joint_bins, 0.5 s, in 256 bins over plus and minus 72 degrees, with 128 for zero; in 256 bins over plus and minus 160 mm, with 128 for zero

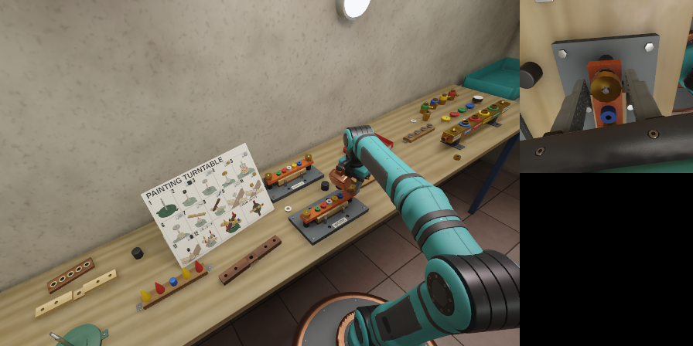R joints -25 -20 119 0 80 -126, 419 165 94, 0 0 -100, -49 -87 -1, 42. Base. Camera -401 145 840, 69 34 -64, 36 -93 -11

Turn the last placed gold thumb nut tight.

128 128 128 128 128 82 98 128 128 128
